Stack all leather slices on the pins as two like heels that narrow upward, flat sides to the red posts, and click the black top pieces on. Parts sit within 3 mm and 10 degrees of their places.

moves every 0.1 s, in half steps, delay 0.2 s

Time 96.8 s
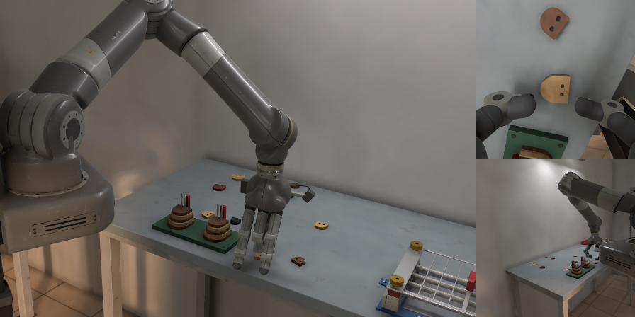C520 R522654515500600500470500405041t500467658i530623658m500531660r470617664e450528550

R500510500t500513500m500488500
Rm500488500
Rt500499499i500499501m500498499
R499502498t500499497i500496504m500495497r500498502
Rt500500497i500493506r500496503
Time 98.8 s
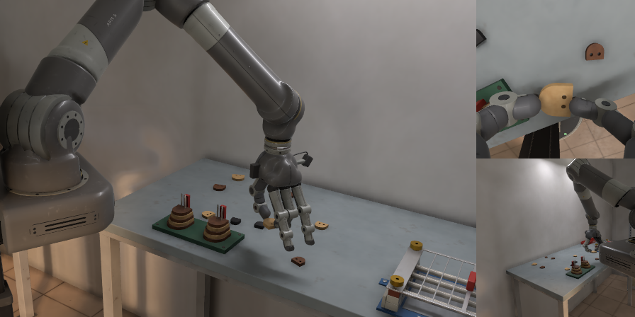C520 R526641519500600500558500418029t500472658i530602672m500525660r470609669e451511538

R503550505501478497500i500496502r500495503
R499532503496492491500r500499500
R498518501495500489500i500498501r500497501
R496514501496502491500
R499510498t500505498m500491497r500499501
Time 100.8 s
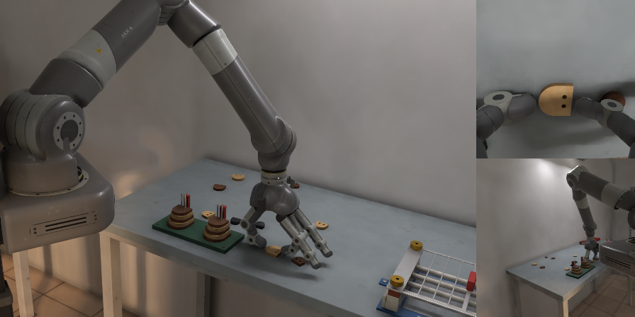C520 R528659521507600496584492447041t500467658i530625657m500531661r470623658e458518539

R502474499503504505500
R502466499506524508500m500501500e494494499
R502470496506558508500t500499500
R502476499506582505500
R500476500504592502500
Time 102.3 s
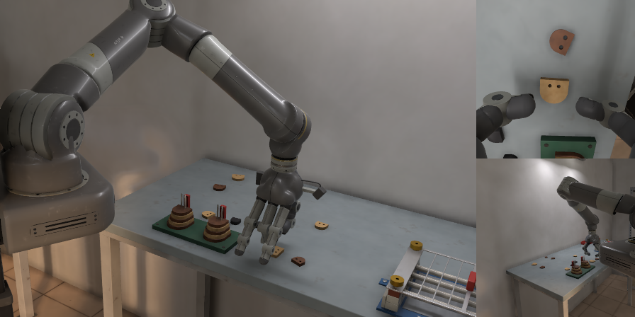C520 R530650519500600500447500415043t500466658i530625657m500532660r470624657e450533552

R502522499
R502544499
R500544500
R500530500t500505500m500496500
R500516500t500513500m500488500
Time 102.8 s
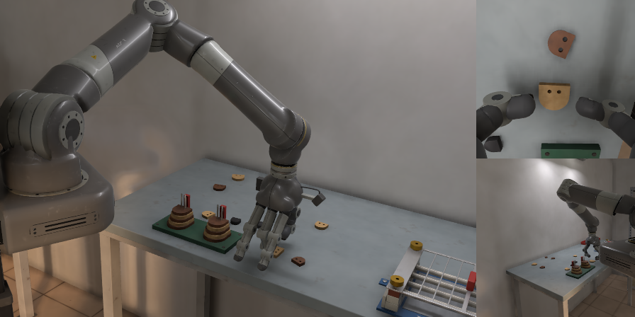C520 R530655519500600500447500415043t500466658i530625657m500532660r470624657e452536553

R500506500m500488500
Rt500500499m500498499
R498500501t500500498i500498502m500495497r500497503
Rt500501497i500496503r500495504
R500500500t500504498i500496504m500495498r500494505
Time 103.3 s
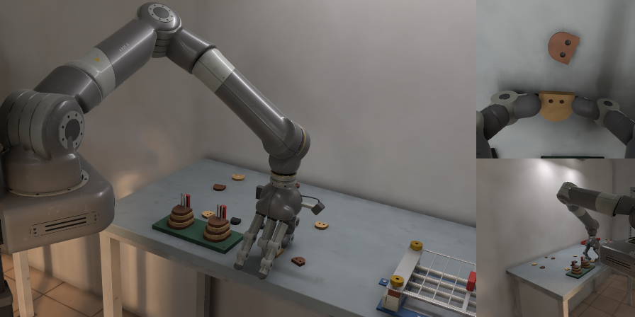C520 R530659519500600500447500415032t500472659i530625657m500528661r470624657e454538553

Ri500497503r500493506
Rt500505498i500494505m500494498r500494505
R500496500i500496503m500493498r500493505
R500478500500498500500t500506497i500497502m500492497
R497454499500488500500m500491497r500495503
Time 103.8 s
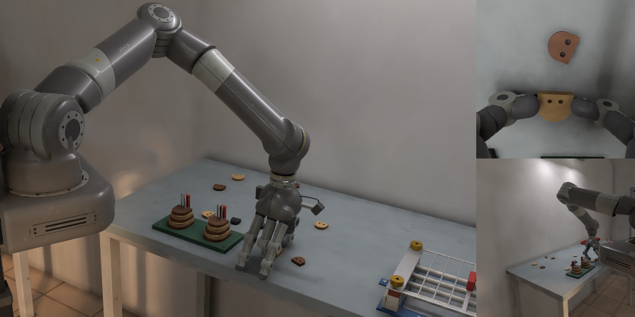C520 R530660520500600500447500415032t500471658i530619662m500526660r470616664e454538553

R490420502500458500500t500507497i500501499m500490496r500495503e472434481
R481394508500426500500r500494504
R464388518500406500500t500508497i500502498m500488495r500494503
R442396526498398501500i500502498m500487495r500495503
R419424537498396501500t500509496i500502498m500487494r500496502
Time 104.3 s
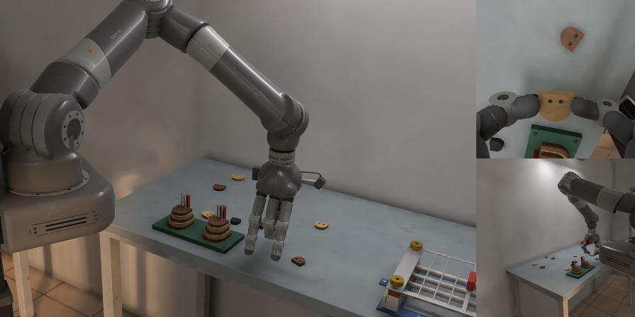C520 R528643521501600500475500403032t500471658i530610669m500526660r470608669e447524548

R401458547498396501500i500503498m500486494r500496502
R395498549499398503500t500510496i500503498m500485493r500496502
R400528545499406503500m500484493r500495503
R430544532498438501500e480490489
R459546519498472501500i500501499r500496502e496510512
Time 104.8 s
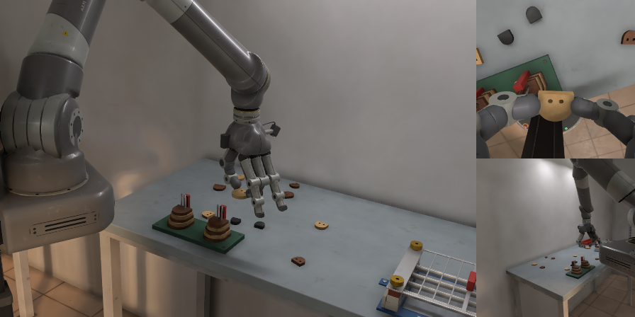C520 R505627531501600500567500426032t500472658i530607671m500526660r470601673e427497531

R484530509501490502500e505510511
Re504502502
hold
hold
R498504501
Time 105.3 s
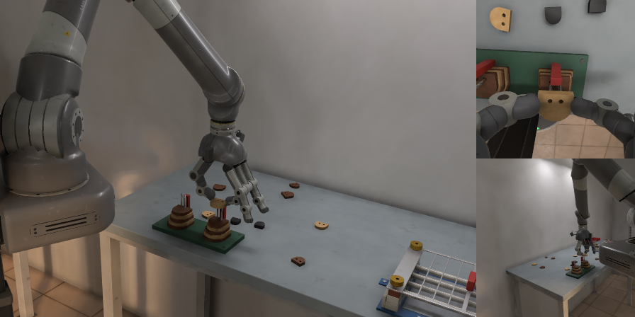C520 R495636536500600500587500450031t500471658i530604673m500526660r470596676e425496530

R498508501t500511495r500499501
R500512500
R502512499
R500512500
R500512500
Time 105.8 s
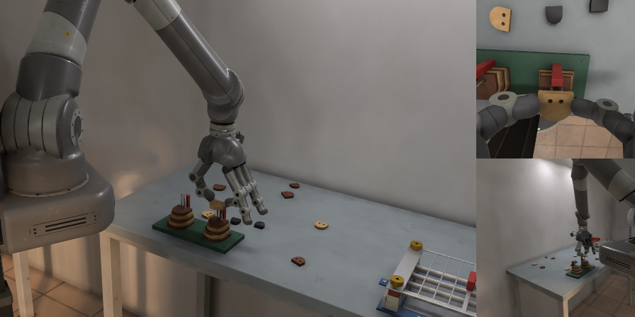C520 R495637536500600500586500450031t500472658i530603673m500526660r470595676e426497531

R500508500
hold
hold
R500524500
R500544500
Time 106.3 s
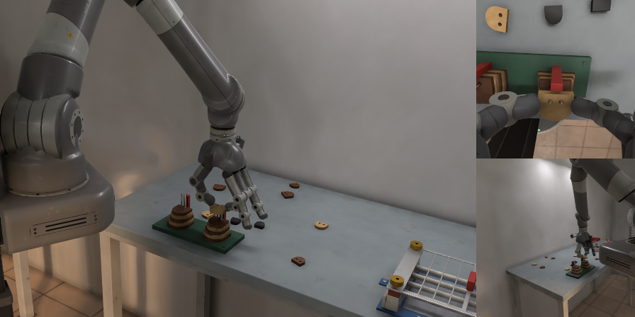C520 R495640536500600500586500449031t500472658i530603673m500526660r470595677e427498532

R500536500
R499516498t500508496i500504498m500488495
Rt500503499i500501499m500496499
R500500500t500499500i500499500m500501500
Rt500498500i500499501m500502500
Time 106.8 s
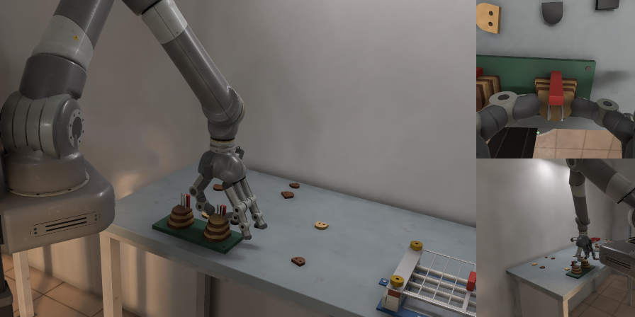C520 R495646536500600500586500450031t500472658i530604673m500526660r470595677e431502535

Rt500496500i500496502m500504500
Rt500495500m500505500
Rt500495500i500511493m500504500r500514492
Ri500516489r500517491
Ri500514490r500519489
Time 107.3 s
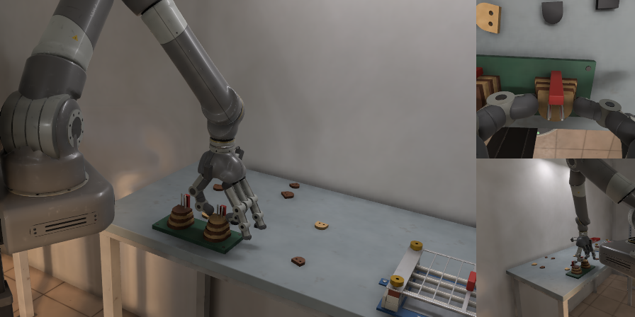C520 R495647536500600500586500450038t500469658i530600675m500530660r470595677e431502535

R500490500i500511492r500515489
R500470500i500510492r500512490
R498444508500492500500r500508493
R502422523500480500500i500504496r500505495
R505422550498456501500i500502498
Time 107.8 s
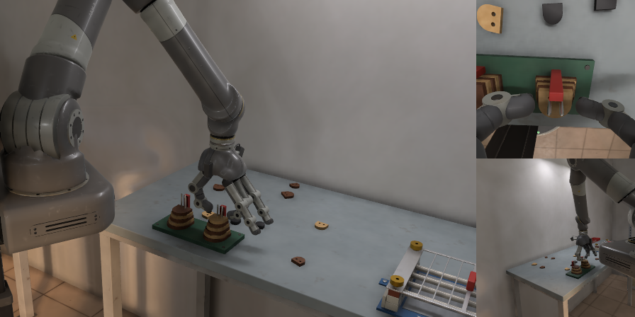C520 R495644536500600500586500449043t500465658i530620661m500532660r470619662e430500534

R509446576498424501500
R512472591498404501500r500501499e510500498
R512488594500398500500e521510510
R511498592500398500500
R511504592500400500500
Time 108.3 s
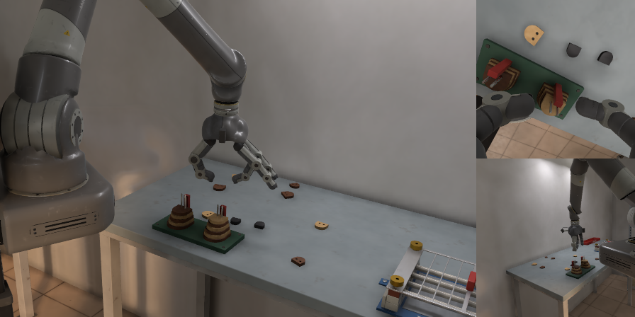C520 R496627551500600500600500501043t500465658i530624657m500532660r470624657e426494527

R511512592500400500500
R511516592503400501500
R511518590503400501500e540532526
R512520587503400501500e538538530
R508522589503398501500
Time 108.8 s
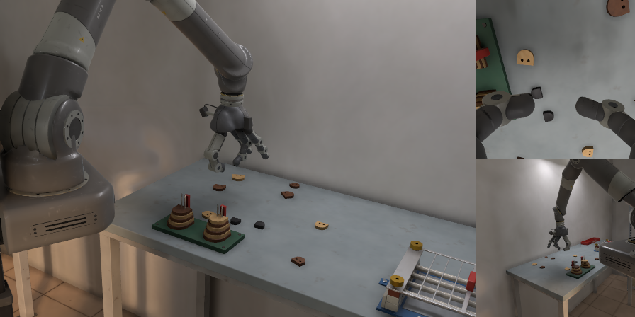C520 R499629577500600499555501584043t500465658i530624657m500532660r470624657e435500532

R509524591502398499500
R512526587502400499500
R510528585501400502500
R512530587503400501500
R512532587503400501500e539572531
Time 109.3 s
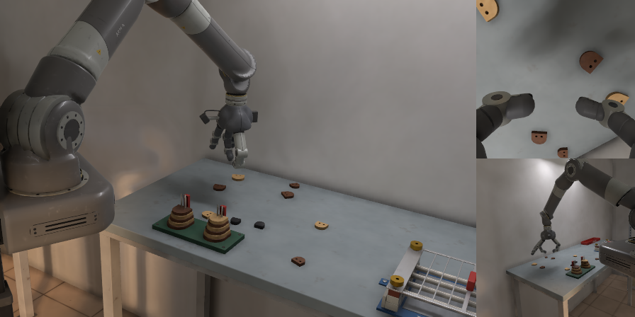C520 R502635602500600499461501592043t500465658i530624657m500532660r470624657e447512540

R509534586502404499500e531580534
R509536586502416499500e528592537
R510536581503432501500
R510536566503458501500
R508530546502482499500
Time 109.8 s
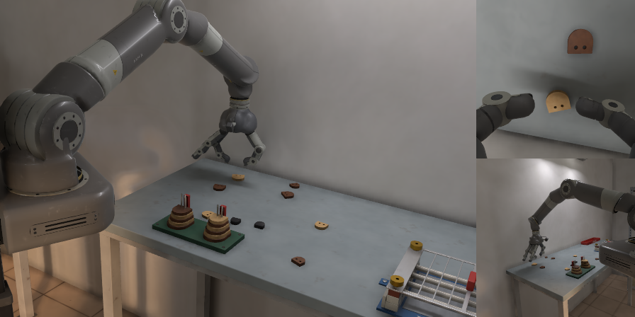C520 R505644626500600499403500525043t500465658i530624657m500532660r470624657e458535550

R502514523503494498500
hold
hold
R500500500
hold
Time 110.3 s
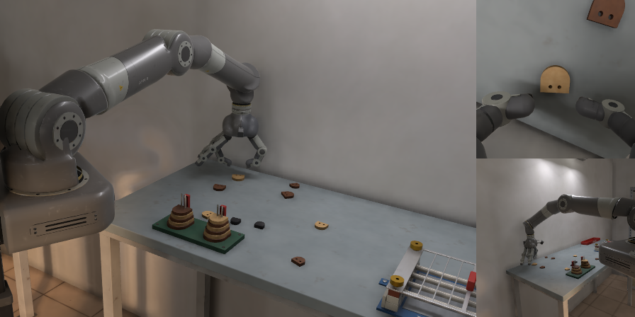C520 R506650636500600500400500505043t500465658i530624657m500532660r470624657e460550554

hold
R501516497
R501540497
R501548497
R502534499t500503500m500498500
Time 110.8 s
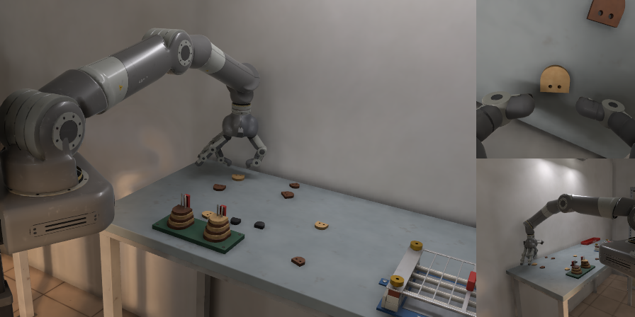C520 R506652636500600500400500505043t500465658i530624657m500532660r470624657e460551554

R500518500500500500500t500512500m500490500
R500508500t500513500m500488500
R500502500t500501499m500499499
Rt500501498i500498502m500495497r500499502
R500502500i500494505r500498503
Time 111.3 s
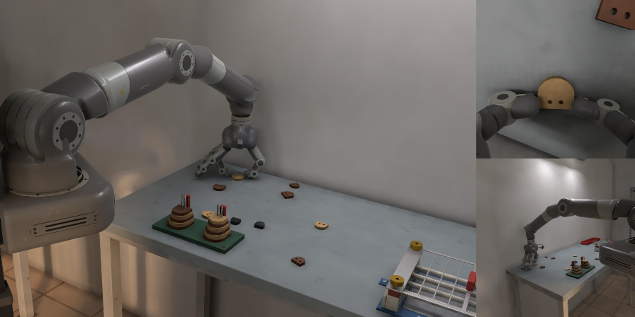C520 R506660636500600500400500505032t500472659i530624657m500528661r470624657e461556555

Rt500502499i500493506r500495505
Rt500503499i500494505
Rt500504498i500494504m500495498r500496503
Ri500495504m500494498r500497502
R501486497t500505498i500495504m500493498r500497502
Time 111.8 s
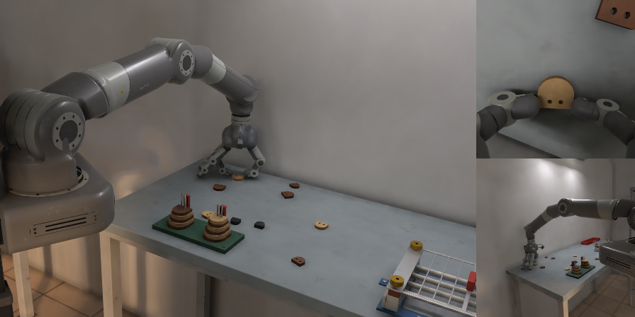C520 R506660636500600500400500505032t500471658i530618663m500526659r470621661e461556555

R499468496i500494504m500492498r500494504
R492444481500504500500t500506498i500496502m500491497r500492505
R483428461500508500500t500507497i500497502m500490496r500492505
R477422446500510500500i500496502m500489495r500493505
R471434430498512501500t500508497i500495503m500488495r500494504
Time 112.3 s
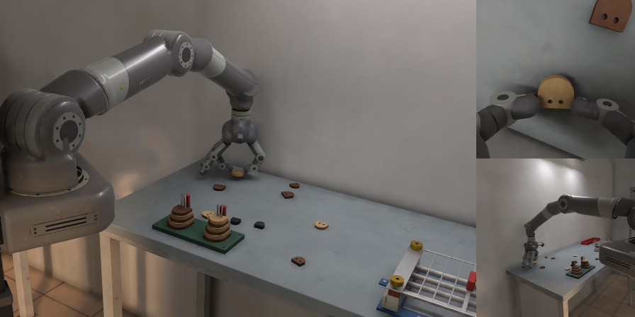C520 R505653634500600500400500506032t500471658i530609669m500526660r470613666e460548553

R469448420498514501500i500495503m500487495r500494504
R463456409498518501500t500509496i500495503m500486494r500495503e466398448
R457460396498520501500i500495503r500495502e460402443
R453468387498518501500t500510495i500495502m500485493r500496502e461408437
R455476385498518501500i500496502m500484493r500496502
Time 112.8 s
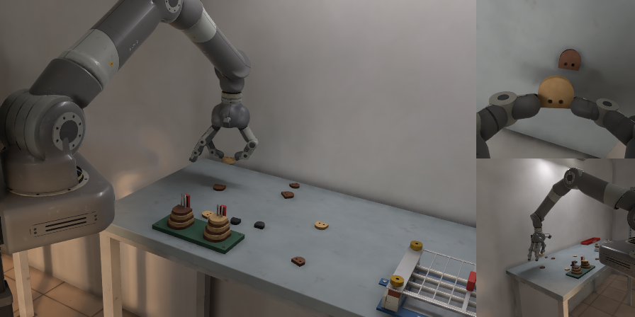C520 R497637614500600501402500519032t500471658i530604672m500526660r470603672e453517541

R453482384498520501500t500511495i500496502r500496502
R452488385497520502500
R452494385497520502500i500497501r500497501
R453500384498520501500
R453506384498518501500
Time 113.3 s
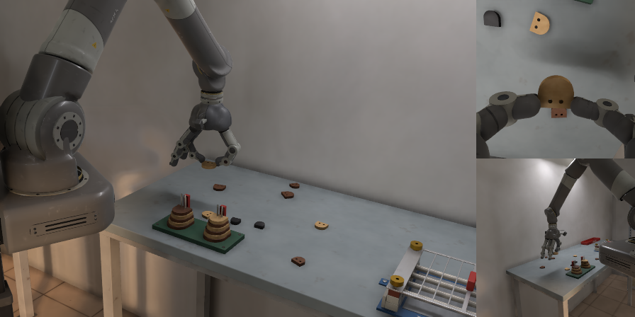C520 R484630583500600501407500536031t500472658i530597675m500526660r470597675e443494522

R454512388498514501500
R464522413498510501500
R477528443
R489520474
R497508492
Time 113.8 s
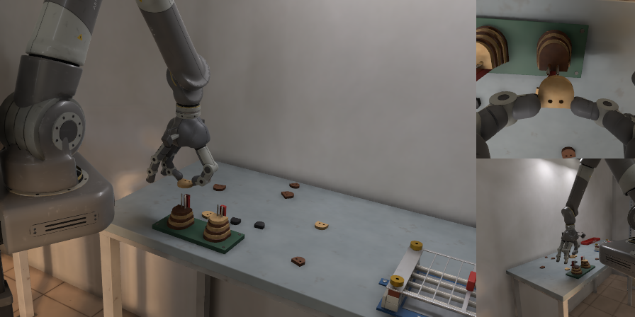C520 R472633553500600501413500550031t500472658i530595676m500526660r470595676e436484506

hold
hold
R500500500
hold
R500502500
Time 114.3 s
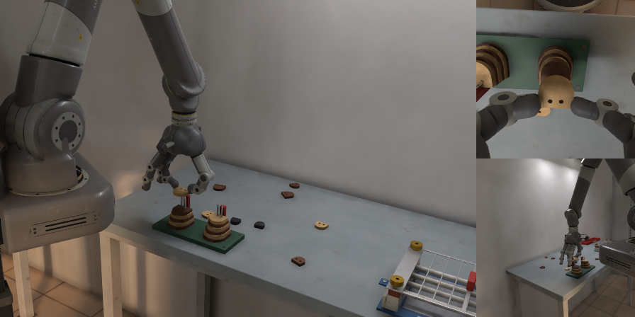C520 R471635550500600501413500550031t500472658i530595676m500526660r470595676e437484506

R503504501
R503506501e495504511
R503506501e496504512
R500508500e501504509
R500510500e505506507
R500512500e506506508
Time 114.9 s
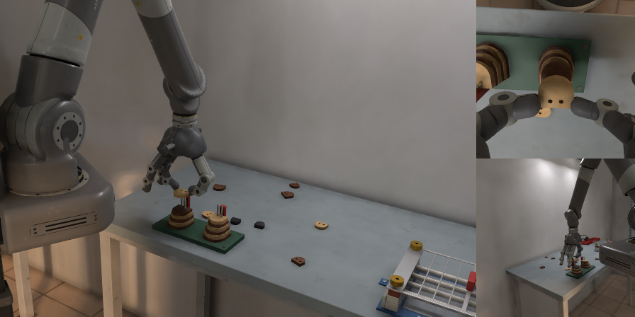C520 R471637550500600500413500550031t500472658i530595676m500526660r470595676e436485508

R500512500e507506510
R500508500e505504507
R500504500e501502502
Re500502500
hold
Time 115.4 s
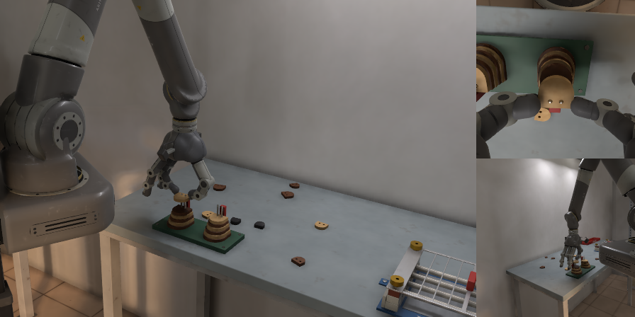C520 R471640550500600500413500550031t500472658i530595676m500526660r470595676e438486510

R500500500
R500518500
R500540500
R500538500
R500520500t500509496i500499500m500486494r500499500
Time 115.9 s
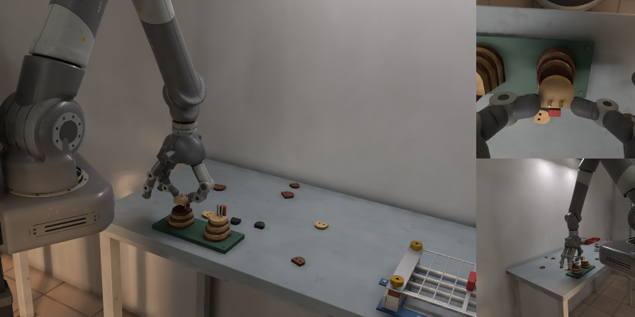C520 R471643550500600500413500550031t500472658i530595676m500526660r470595676e439487511

Rt500504499i500499500m500494498r500499500
Rt500499500i500501500m500501500r500501500
Rt500498500i500501500m500502500r500501500
Rt500496500m500504500
Rt500495500m500505500
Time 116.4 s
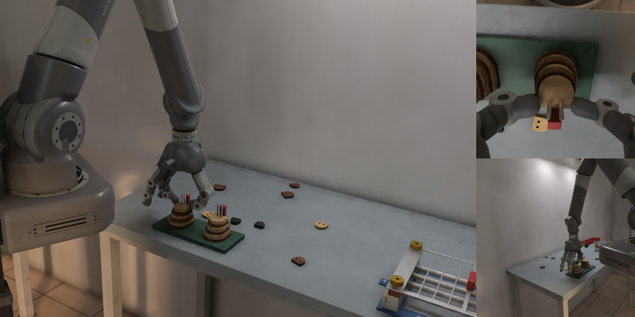C520 R471647550500600500413500550032t500471658i530595676m500526660r470595676e441490515

Rt500495500i500512494m500504500r500512494
Rt500497500i500517491r500517491
R502498499t500501500i500517490m500499500r500517490
R502484499i500516489r500516489
R500464500500502500500i500513490r500513490
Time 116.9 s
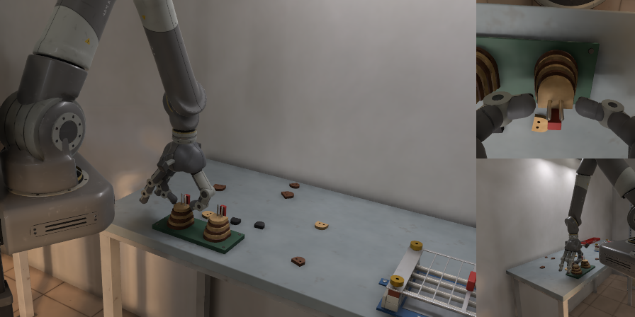C520 R471647550500600500413500550042t500466658i530608669m500532660r470608669e441490515

R501436509500516500500
R506414520497536499500i500505496r500505496
R514424541498562501500
R521452561500586500500r500501499
R525480575498598501500
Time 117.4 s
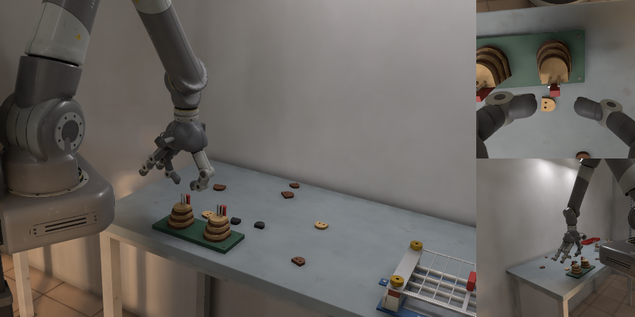C520 R472631553500600500425500566039t500468658i530624658m500530660r470624657e435484507

R526498579498598501500r500502498
R526510577500598500500e488536574
R525516575502598499500
R524522576501598497500
R524528573500598500500
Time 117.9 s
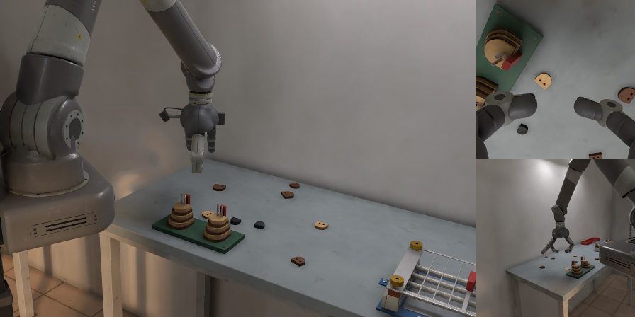C520 R479628573499600500507500600039t500468658i530624657m500530660r470623659e431490519

R525530571502598499500
R526532569502598499500
R523536569502598499500
R523540569502598499500e481578567
R525542571502596499500
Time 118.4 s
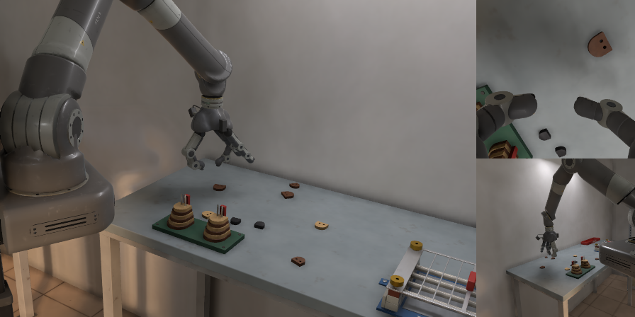C520 R486636593499600499585501552039t500468658i530624657m500530660r470623659e428505540

R523546572502592499500
R519546560502568499500
R515542543503536498500
R510524522503514498500
R505508507
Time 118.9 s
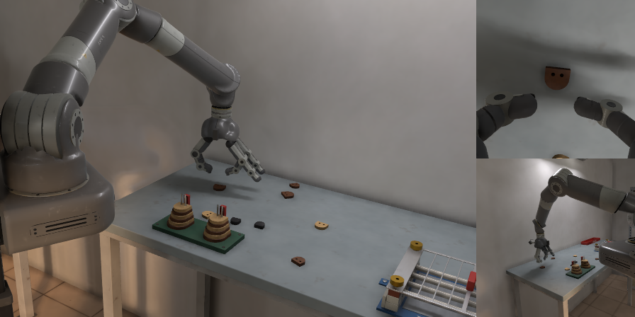C520 R491648611499600499597500477039t500468658i530624657m500530660r470623659e426529556

hold
hold
R499524498500498500500
R497546499
R498546501
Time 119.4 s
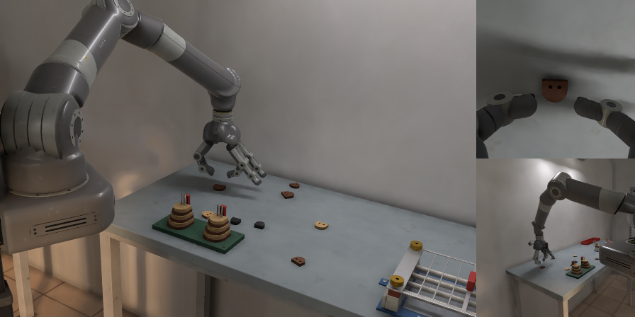C520 R492651613500600500596500474039t500468658i530624657m500530660r470623659e427532558

R500530500t500504500m500496500r500502498
R501514497t500512500m500488500
Rm500488500
R500500500t500503499m500497499
R500502500t500499497i500499501m500495496r500501499
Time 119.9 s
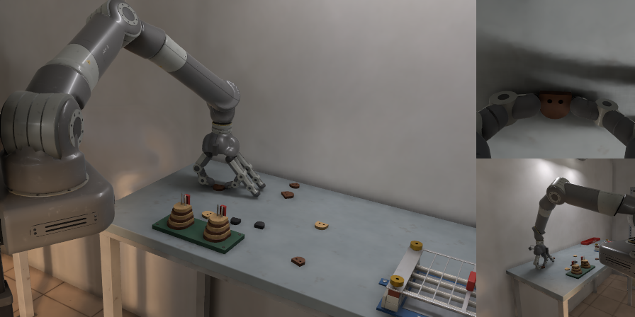C520 R492660613500600500597500474029t500473659i530624657m500525661r470622659e428538560

Rt500499497i500497503r500499500
Rt500503498i500495504m500493497r500498502
Ri500495504r500498502
Rt500505498i500495504m500493498r500499501
R500496500t500506498i500493505m500492498r500498501
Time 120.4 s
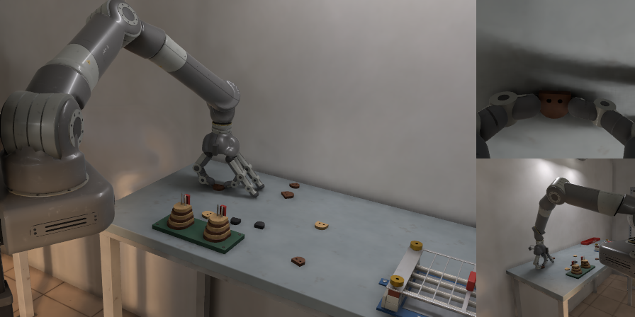C520 R492660613500600500597500474028t500472658i530619661m500524659r470618663e428538560

R501480497i500493505m500491497r500498502
R502460492t500507497i500493505m500490496r500498502
R501430470500504500500t500507497i500493505m500488495r500495503
R501410446500508500500t500508497i500494504r500497502e474426467
R502414418500510500500i500495503m500487494r500499501
R504430400498512501500t500509496m500486494r500502498
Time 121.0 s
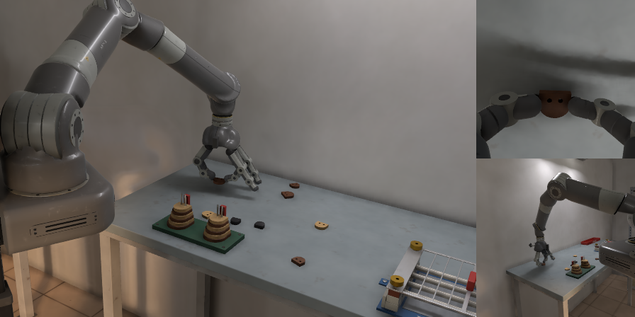C520 R492651610500600500596500473028t500473658i530610668m500524660r470614666e426530557

R503446388498512501500i500496502m500485493
R504458380498512501500t500510495i500495502r500501499
R504470376498512501500i500495503m500484492r500502499
R505480375497512499500t500511495i500494503r500503498e494450453
R505488375497512499500e498458455
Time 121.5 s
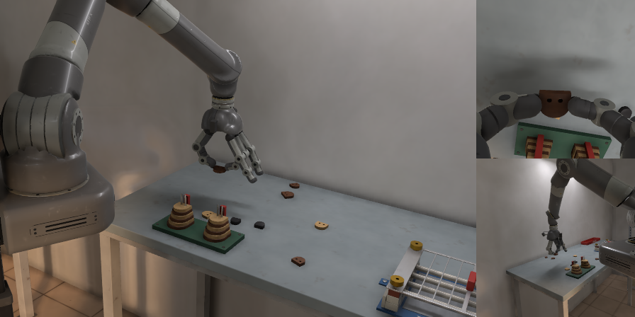C520 R493633583500600501593500463028t500473658i530603672m500524660r470606671e421508543

R503496374498512501500e508462455
R504506373498512501500i500497501r500501499
R506514382497510499500
R503524413497506499500
R501528446498504501500
